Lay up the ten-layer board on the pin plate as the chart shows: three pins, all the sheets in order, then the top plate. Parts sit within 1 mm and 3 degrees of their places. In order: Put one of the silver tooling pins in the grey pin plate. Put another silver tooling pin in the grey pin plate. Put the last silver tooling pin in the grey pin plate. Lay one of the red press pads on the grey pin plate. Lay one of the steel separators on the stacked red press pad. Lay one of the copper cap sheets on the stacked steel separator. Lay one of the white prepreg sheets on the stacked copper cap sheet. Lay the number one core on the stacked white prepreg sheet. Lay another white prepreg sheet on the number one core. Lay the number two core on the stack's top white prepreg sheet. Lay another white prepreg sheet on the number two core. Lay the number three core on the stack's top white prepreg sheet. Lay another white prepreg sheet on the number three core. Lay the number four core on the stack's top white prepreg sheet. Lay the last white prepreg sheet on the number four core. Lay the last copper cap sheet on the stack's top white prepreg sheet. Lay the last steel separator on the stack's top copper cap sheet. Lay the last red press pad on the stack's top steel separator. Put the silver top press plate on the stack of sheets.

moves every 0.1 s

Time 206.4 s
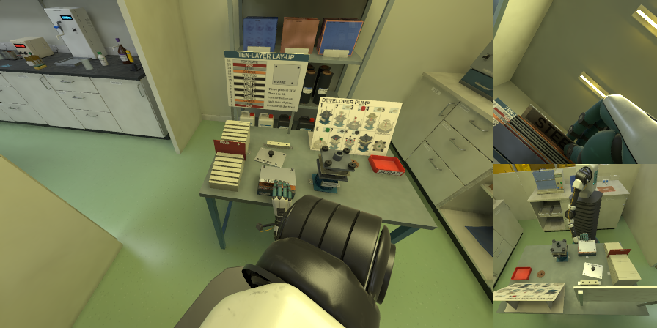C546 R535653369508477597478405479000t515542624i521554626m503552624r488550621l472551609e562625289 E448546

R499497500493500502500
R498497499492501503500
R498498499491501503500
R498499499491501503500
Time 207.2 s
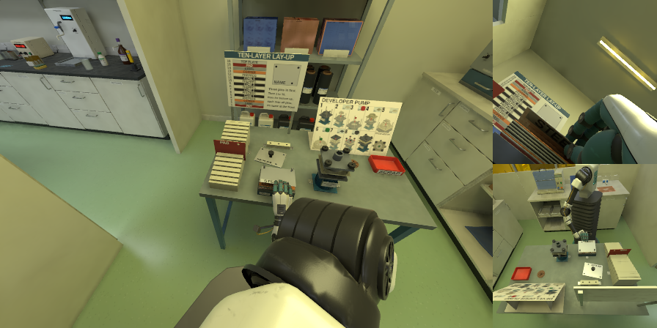C546 R535654369512507599489401508000t515542624i521553625m503552624r488550621l472551609e573620281 E448546

R498499499499500500500
hold
R499498500
hold
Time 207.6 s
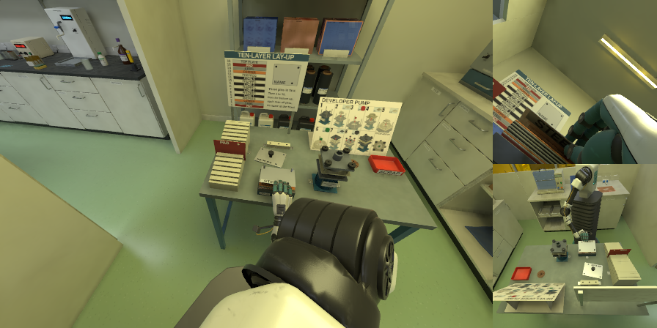C546 R535654369512508599489401509000t515542624i521553625m503552624r488550621l472551609e573620281 E448546

hold
hold
Rt499521491i499487495m501495498r500498499
Rt500502500i500499500m500499500r500499500
Rt500498500i500502500m500502500r500502500l500502500
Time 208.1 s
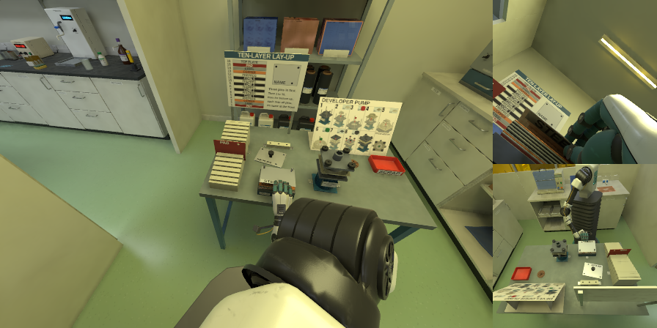C546 R535654369512508599489401509000t515540625i522553625m504552624r487550621l472551609e573620281 E448546

Rt500497499i500504500m499504500r500505500l500504500
Rt500497499i500505500m500505500r500505500l500505500
Ri500503500m500503500
Ri500501500
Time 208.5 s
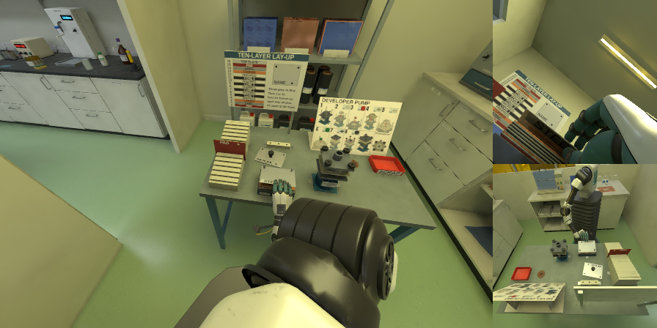C546 R535654369512508599489401509005t515538624i522558625m503556624r487555621l472555609e573620281 E448546

hold
R497500490
R494500471t499498500
R490493463498501501500
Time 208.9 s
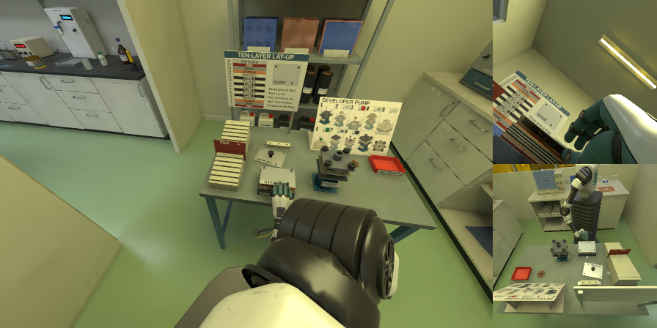C546 R534654363512508599489401509006t515536624i522558625m503556624r487555621l472556609e574620277 E448546

R486481475495503502500r500502500l500505500
R481474496492504503500i499500500m500501500
R474474516489504504500t500500501m500501501r500502500
R469475528488504504500
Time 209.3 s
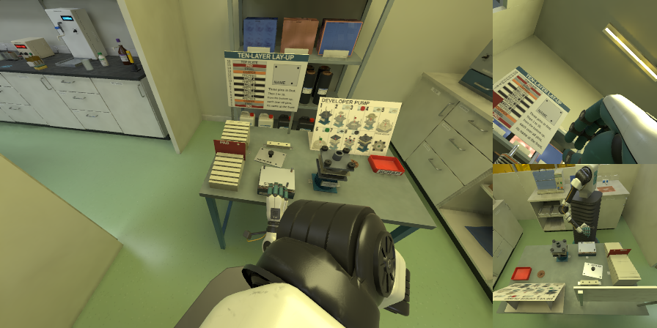C546 R527646360516520597494402521007t514536624i521558625m503557625r487557621l472560609e576618273 E448546

R467477534488504504500r500501501
R468480535489503504500m501501500
R468480536489503504500
R469480537488502504500
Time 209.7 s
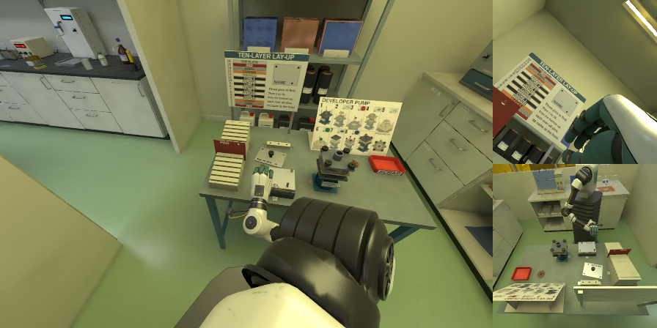C546 R514638375520538590502408538008t514536625i521558625m504558625r487558622l472561609e569623280 E448546

R470481537488502504500
R470481538489501504500
R471481538488501504500
R471481539487501504500
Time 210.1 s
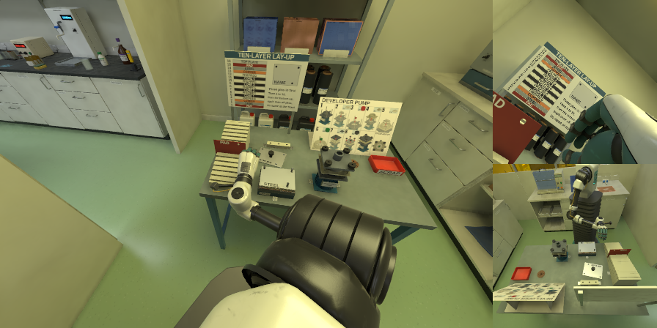C546 R502631391518555582508416554008t514536625i521558625m504558625r487558622l472561609e556627291 E448546

R471482538487500504500
R471483538487500504500
R472483538486500505500
R473486537485499505500
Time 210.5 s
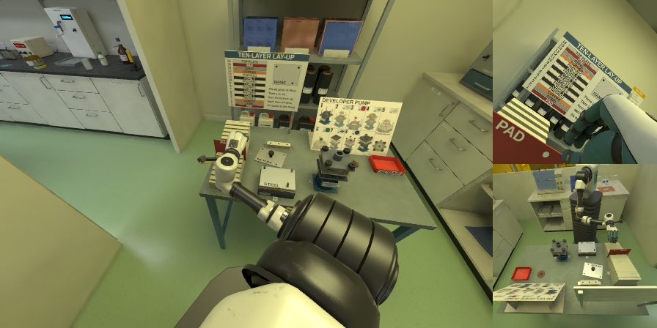C546 R489624407514571569513430570008t514536625i521558625m504558625r487558622l472561609e538627305 E448546

R476491533484499504500
R481499526484499503500
R488509517486499503500
R494516509489499502500
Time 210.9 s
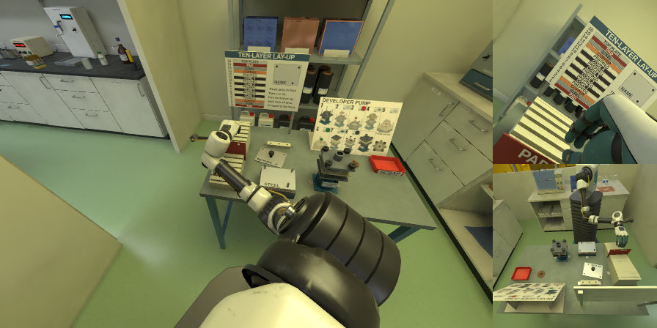C546 R481625418509585551515448584008t514536625i521558625m504558625r487558622l472561609e525622315 E448546

R499516503
R500513499
R500510498
R500508498
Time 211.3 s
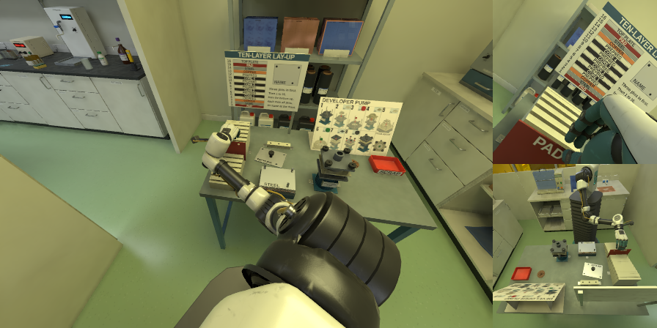C546 R480632419508588547515452587008t514536625i521558625m504558625r487558622l472561609e523622315 E448546

R500506499
R500505499
R500503499
R500501499
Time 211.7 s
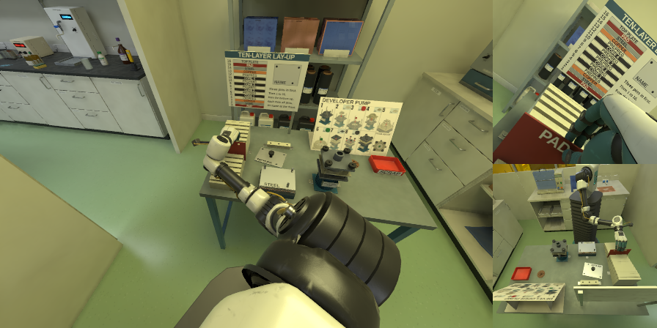C546 R480635419508588547515452587008t514536625i521558625m504558625r487558622l472561609e523623314 E448546

R500499499
hold
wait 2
R501498498
hold
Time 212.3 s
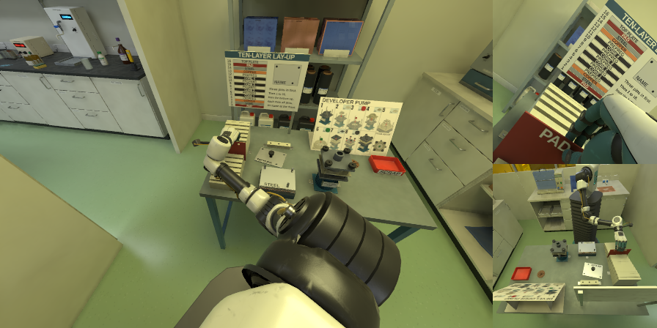C546 R481635419508588547515452587008t514536625i521558625m504558625r487558622l472561609e523623314 E448546

R501498498
hold
hold
R500498498
Rt501506500i500495500m500496500r500494500l500494500
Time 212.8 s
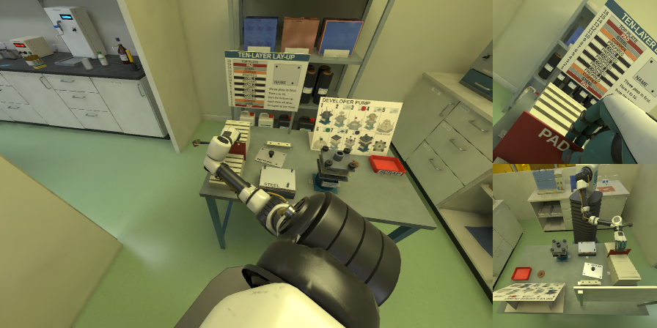C546 R481635418508588547515452586008t515536625i521558625m504558625r487558622l472561609e524623314 E448546

Rm500495500
Ri500494500r500494499l501494500
R500498499t500501499i500499500m500495500r500500499
Rt501517494i499493497m500497498r501496498l500496500
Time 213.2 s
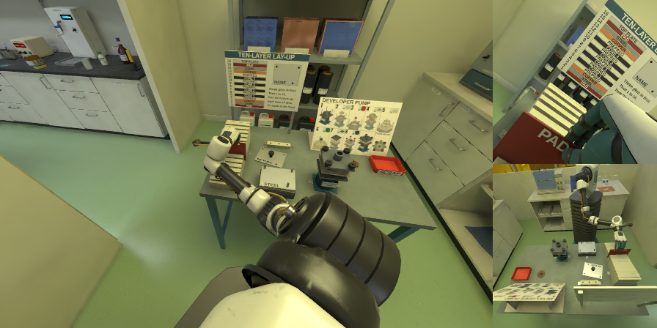C546 R481635418508588547515452587002t515537625i521554626m504554626r487555622l473554610e524623314 E448546

Rt504532486i499486493m500495496r501495498
Rt506542477i498480490m500491494r501494497
R500493499498501500500t506540478r501493497
R500487500496500500500i497479490
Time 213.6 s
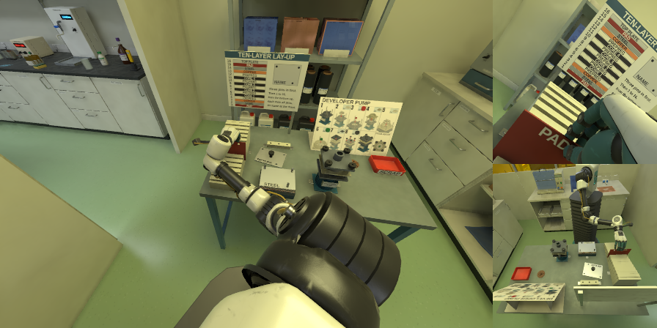C546 R481634418508589545515454588000t515541624i523553625m503554625r487556622l472551609e523623314 E448546

R500482501493499501500t505538479
R501482501489498501500
R501481502487497502500m502490495
R500481500487497502500
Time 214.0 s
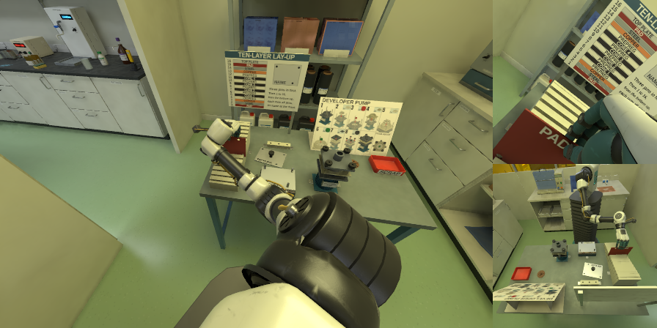C546 R481627419504595530512470595000t515541624i522553626m504554625r487554622l472551609e523618321 E448546

R500475495493497500500
R500471490500497499500
R501476484509498498500
R504483479515499497500i497478489r500497499
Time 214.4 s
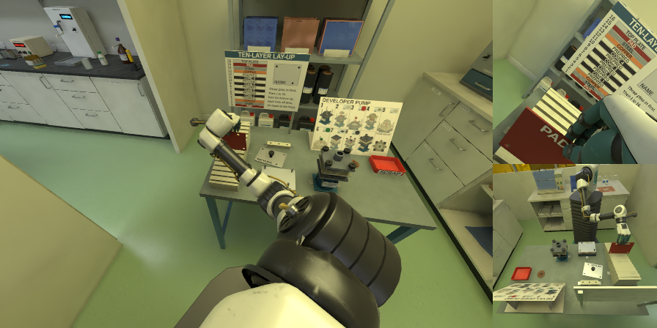C546 R482618414505594534508465593000t516541625i522553626m505553624r488552621l472551609e525616322 E448546

R506489478518499496500
R507490479519499496500
R510491479519499496500
R514491479518499497500
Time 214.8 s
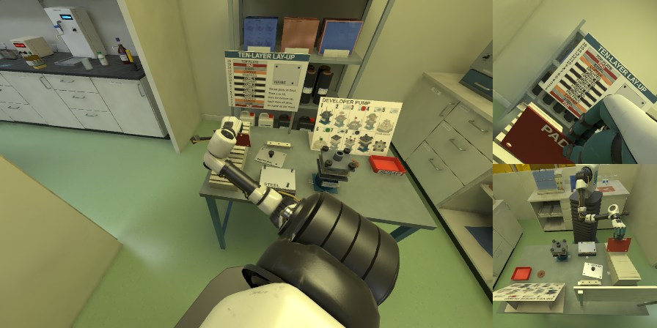C546 R486613407510580559504441580000t516541624i521554626m505553624r487551621l472551609e534623313 E448546

R519491478518499497500
R524492478519499496500
R527497477519500496500
R528504476518501497500
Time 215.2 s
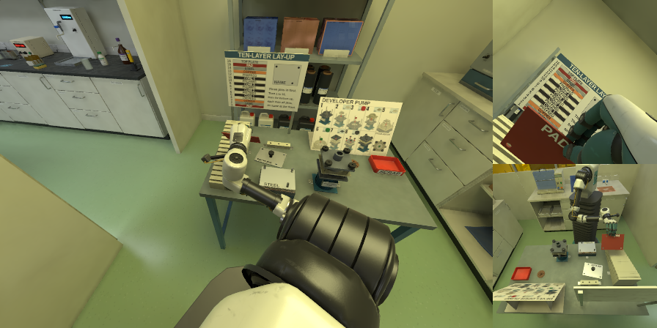C546 R496611398513561579500421561000t516541625i521554626m505553624r487551621l472551609e554622306 E448546

R528513475518501497500
R529519474518502496500
R530523473519502496500
R530524473519501497500
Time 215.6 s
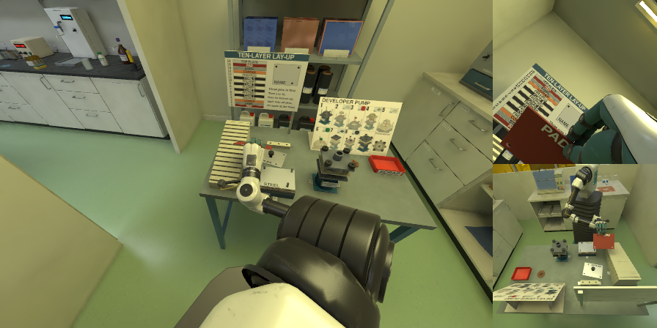C546 R509619387517536592497407537000t516541625i521554626m505553624r487551621l472551609e570617297 E448546

R531526473518500497500
R532527473518499497500
R534528472519499497500
R534530473518499497500t503537479i498477488r500499500
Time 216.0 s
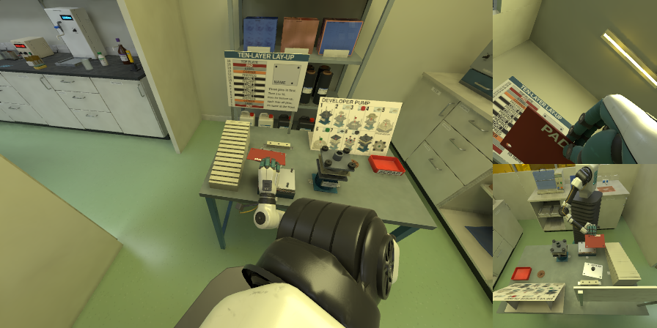C546 R523629375515509598492401511000t516541625i521554626m505553624r487551621l472551609e577615289 E448546

R532531477516499497500
R528531482513499497500
R520527489508499498500
R514522494505499499500r501497499
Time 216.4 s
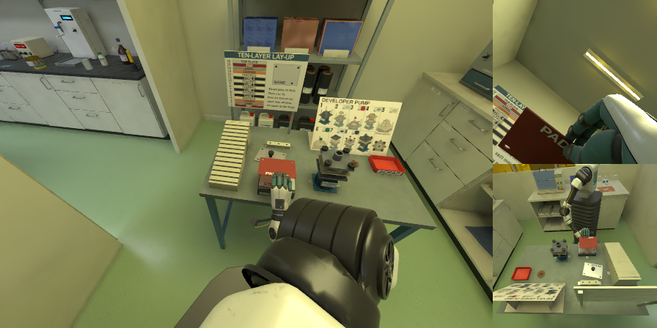C546 R534642369513492599489401494000t516541625i522553625m505553624r487552622l472551609e575617284 E448546

R507512497
hold
hold
hold
hold
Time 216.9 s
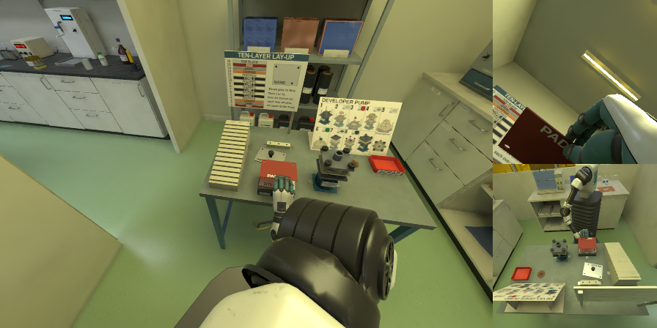C546 R535644368513491599489401493000t516541625i522553625m505553624r488552622l472551609e574619284 E448546

hold
R498499501
R498499502
R498499501
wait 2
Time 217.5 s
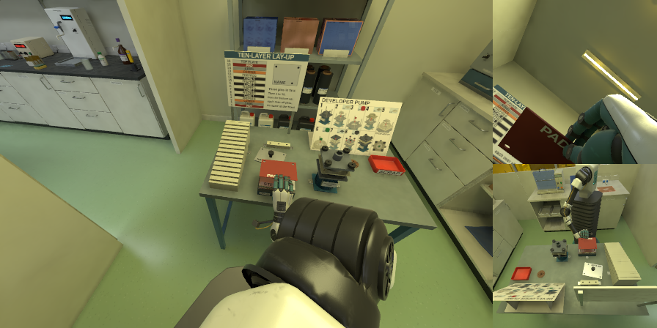C546 R535644369513491599489401493000t516541625i522553625m505553624r488552622l472551609e573619284 E448546

R499506500501501500500
R500512500
R499511500
R499507500
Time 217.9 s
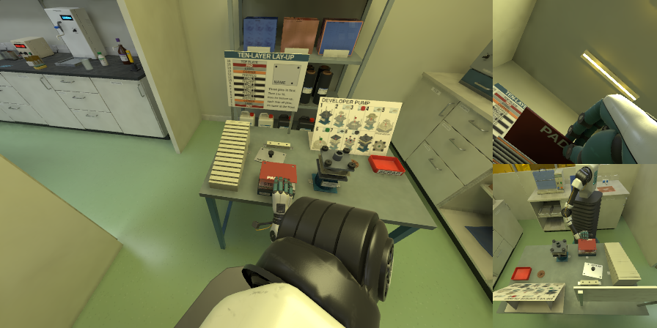C546 R535648369514490599489401492000t516541625i522553625m505553624r488552622l472551609e570621284 E448546

R499506499
R499507499
R499508500
R499508500499499501500
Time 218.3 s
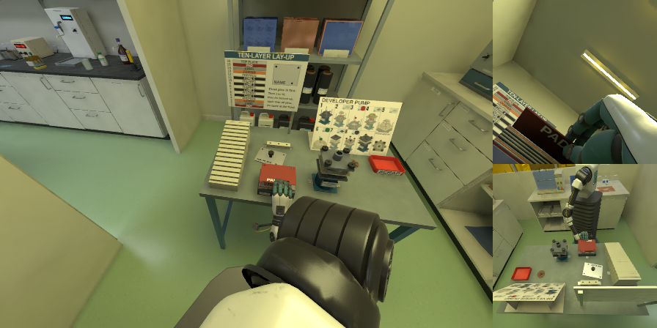C546 R535652369514491599489401492000t516541625i522553625m505553624r488552622l472551609e567623284 E448546

R499504500496499501500
R499500501493500501500
R499498501490501502500
R499498500489501502500
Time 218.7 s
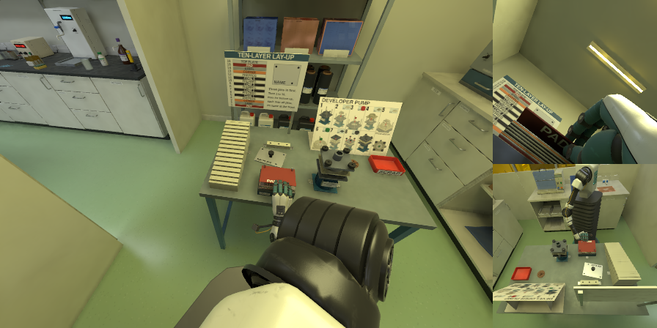C546 R536654369514501599491400502000t516541625i522553625m505553624r488552622l472551609e570622282 E448546

R498498499492500501500m500493496r500498499
hold
hold
hold
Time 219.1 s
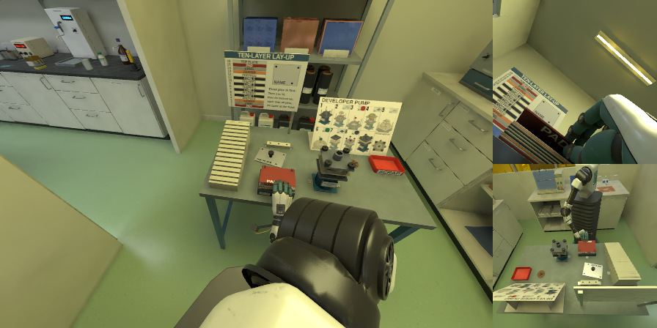C546 R535654369514508599492401509000t516541625i522553625m505553624r487552621l472551609e572621281 E448546

Rt501521492i498488495m500496499r500499500
R499498500t501500500i500499500m500499500r501500500
Rt500498500i500502500m500502500r500502500l500502500
Rt500497500i501504500m500505500r500505500l500505500
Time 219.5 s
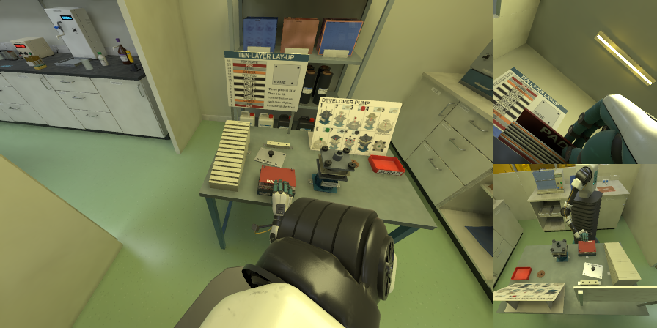C546 R535653369514508599492401509002t516538625i522555626m505554624r488553621l472552609e572620281 E448546

Rt500498499i500504500
Rm500502500
Rt500497500i500501500m500498500
Rm500498500
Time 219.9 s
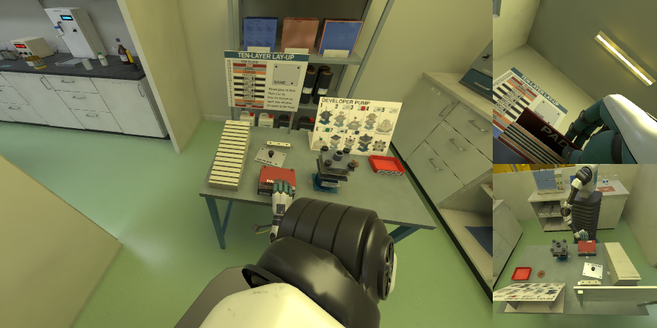C546 R535653369514508599492401509004t516538624i522558626m505556624r488557622l472556610e572620281 E448546

R497499489t499496501
R493499469t499495501
R489494462497501501500
R485483474491503502500m500501500r500501500l500505500
